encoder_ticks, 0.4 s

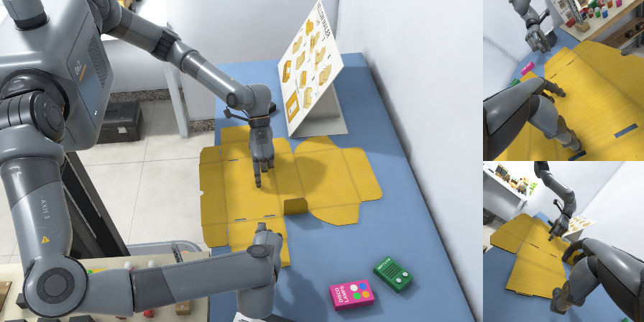R joints 10 63 -28 90 128 -55 -90, 474 -263 51, 11 40 -91, 24 88 41, 38, tips 17 9 114, 27 83 116, 6 44 75, -13 40 67. L joints 28 37 -51 97 68 -55 -42, 483 35 16, 0 -2 -100, -8 100 -2, 62, tips 17 7 124, 28 -98 126, 6 -44 66, -13 -42 59. Torso joints 759. Base. Camera 456 -792 932, -2 69 -72, 100 -5 -8
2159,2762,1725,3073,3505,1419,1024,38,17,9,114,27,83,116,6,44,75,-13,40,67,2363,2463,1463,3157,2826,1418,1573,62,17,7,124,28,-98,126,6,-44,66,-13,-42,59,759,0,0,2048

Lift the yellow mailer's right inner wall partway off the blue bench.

2172,2753,1711,3054,3504,1418,1019,38,17,9,114,27,83,116,6,44,75,-13,41,67,2362,2456,1454,3135,2823,1424,1564,47,17,1,125,28,-92,127,6,-44,66,-13,-42,59,759,0,0,2048
